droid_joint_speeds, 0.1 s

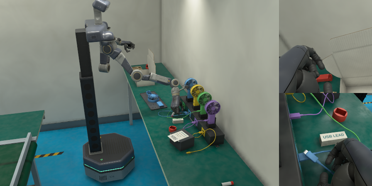R joints 25 48 -21 25 -23 -70 138, 572 -507 28, 40 -17 -90, -64 -75 -14, 8, tips 17 31 106, 18 64 108, 6 43 75, -10 40 66, -22 39 60. L joints 10 -3 51 137 49 -89 -15, 351 349 305, 44 -16 -88, -87 -34 -36, 17, tips 17 -25 106, 17 -70 108, 6 -44 74, -10 -41 66, -21 -39 60. Torso joints 694. Base. Camera -84 -2174 1051, 17 89 -43, 98 -21 -4

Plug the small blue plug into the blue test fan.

[0.00, 0.00, 0.00, 0.00, 0.00, 0.00, 0.00, 0.93, 0.001, 0.021, -0.001, 0.001, -0.014, 0.001, 0.000, 0.000, 0.000, 0.000, 0.000, 0.000, 0.000, 0.000, 0.000, 0.00, 0.00, 0.00, 0.00, 0.00, 0.00, 0.00, 0.83, 0.000, 0.000, 0.000, 0.000, 0.000, 0.000, 0.000, 0.000, 0.000, 0.000, 0.000, 0.000, 0.000, 0.000, 0.000, 0.000, 0.000, 0.000, 0.00]
